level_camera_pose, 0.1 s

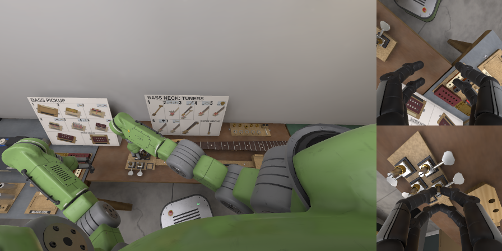R -233 708 272, 13 98 -13, 52 5 85, 4, tips 18 -11 146, 18 9 146, -18 5 145, -18 -5 145. L -492 649 155, 0 100 0, -78 0 -63, 57, tips 18 37 146, 18 -37 146, -18 -36 146, -18 37 146. Base. Head -16 57. Camera 782, 0 84 54, 100 0 0
R442677318513598487552505585004t500500500i500500500m500500500r500500500 L377662289500600500422500437057t500500500i500500500m500500500r500500500 B500500500 E500500

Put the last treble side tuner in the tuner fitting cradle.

R442677318515598487552503585000t500519490i500471484m500475485r500525485 L377662289500600500422500437058
